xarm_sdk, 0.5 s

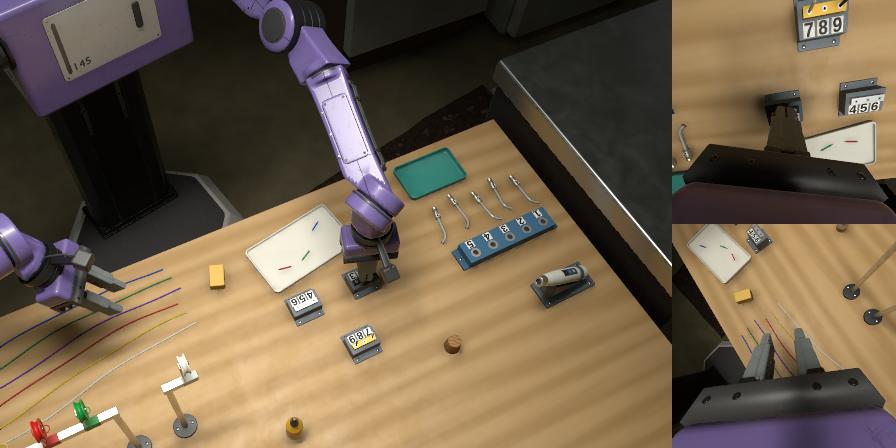R 506 -241 142, 34 46 -82, 80 -60 0, 30. L 689 149 52, 6 -3 -100, -51 -86 0, 2. Camera 1080 -311 1199, -37 36 -86, 63 78 5
right.set_servo_cartesian([506.3, -241.2, 141.6, -179.8, -35.0, 53.2])
right.set_gripper_position(275)
left.set_servo_cartesian([689.1, 149.2, 52.2, -179.8, -3.9, -30.9])
left.set_gripper_position(14)

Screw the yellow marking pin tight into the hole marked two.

right.set_servo_cartesian([506.1, -240.8, 141.8, -179.9, -35.0, 53.2])
left.set_servo_cartesian([689.2, 150.3, 52.1, -179.9, -3.9, -40.2])
left.set_gripper_position(0)
